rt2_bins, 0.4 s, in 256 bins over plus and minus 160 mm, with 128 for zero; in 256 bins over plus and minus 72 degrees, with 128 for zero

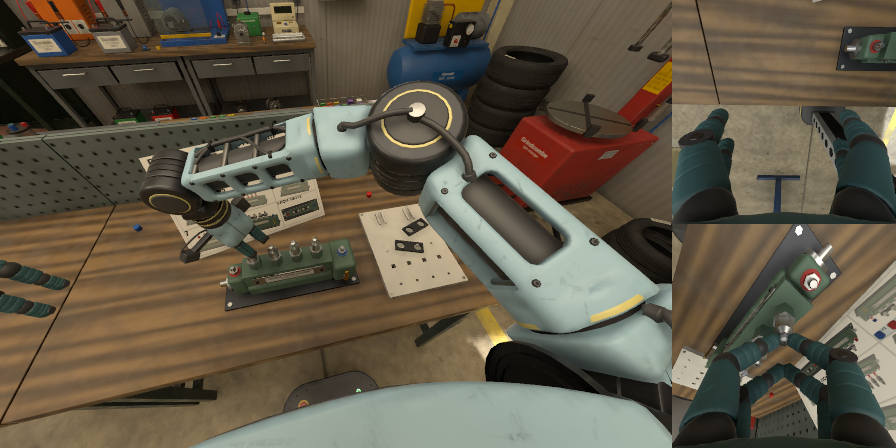R 436 107 178, 16 -18 -97, 74 67 0, 5, tips 18 -11 130, 19 11 130, -19 5 128, -19 -5 128. L 315 399 306, 0 0 -100, 0 -100 0, 112, tips 19 66 131, 19 -66 131, -19 -66 131, -19 66 131. Base. Head -13 52. Camera 126 -12 596, 61 -14 -78, -22 -98 0

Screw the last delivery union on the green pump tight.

0 117 127 128 128 128 42 255 128 128 128 128 128 128 128 128 128 128 128 128 128 128 128 128 128 128 0 128 128 128 128 128 128 128 128 128 128 128 128 128 128 128 128 128
